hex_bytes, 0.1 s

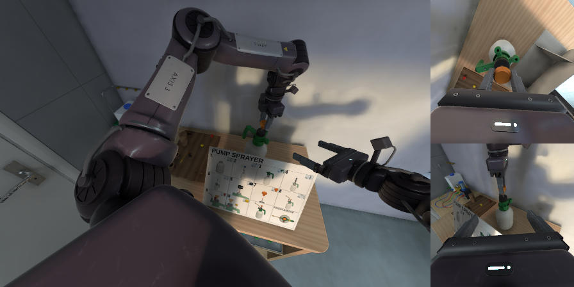R 312 366 299, -41 37 83, 90 0 44, 110. L 219 415 494, 1 100 1, 24 1 -97, 36. Base. Head 48 48. Camera 713, 0 74 67, 100 0 0

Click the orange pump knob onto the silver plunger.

7FE8068068008008000008077FE7C5800800800C2F800800800800800
